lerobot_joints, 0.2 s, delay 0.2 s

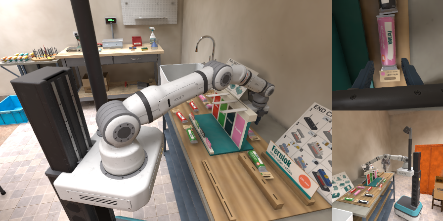R joints -40 73 44 6 61 108, 618 500 902, -3 10 -99, 94 34 0, 51. Torso joints 606. Base. Camera 289 -429 1491, -15 85 -51, 98 18 -1
{"j1.pos": -40.2, "j2.pos": 73.0, "j3.pos": 43.8, "j4.pos": 6.4, "j5.pos": 61.1, "j6.pos": 107.6, "grip.pos": 46, "t1.pos": 606.0, "forward.pos": 0.0, "left.pos": 0.0, "turn_left.pos": 0.0}

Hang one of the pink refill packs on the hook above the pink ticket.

{"j1.pos": -40.8, "j2.pos": 80.2, "j3.pos": 37.8, "j4.pos": 6.4, "j5.pos": 59.7, "j6.pos": 108.9, "grip.pos": 43, "t1.pos": 606.0, "forward.pos": -0.1, "left.pos": 0.0, "turn_left.pos": 0.0}
